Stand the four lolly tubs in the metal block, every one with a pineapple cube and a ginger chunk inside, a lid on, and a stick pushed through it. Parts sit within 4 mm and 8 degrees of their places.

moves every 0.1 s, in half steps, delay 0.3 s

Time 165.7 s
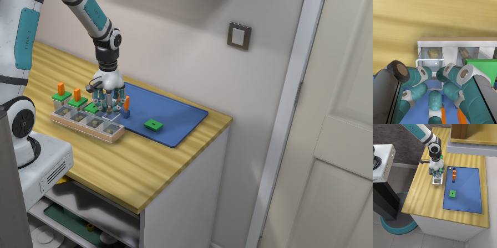C534 R451692549500600500485500599023t500480647i517494647m511516647r489516647l482494646e423558481

R484492523500538500500m500500499l499500500
R486492522502538499500
R486492522502536499500
R484494523501536502500
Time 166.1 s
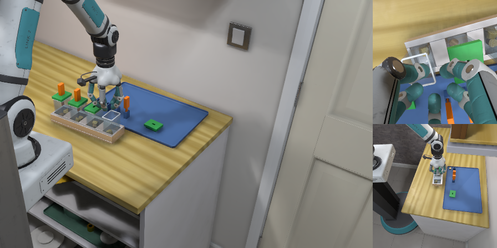C534 R448691553500600500512500599033t500475647i523493647m515520647r485520647l477492646e422558483

R484494523501538502500
R487494524500538500500
R486492522500538500500
R486492522502538499500
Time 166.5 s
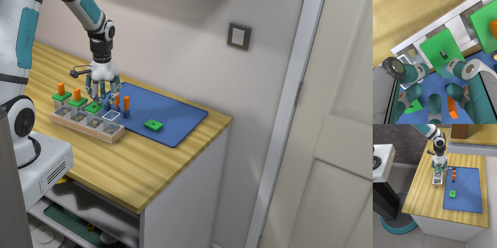C534 R445690558500600500539500592033t500475647i523493647m514520646r485520647l477492646e421559486

R486492522500536500500
R484492523501536502500
R484494523501538502500
R486492522502538499500
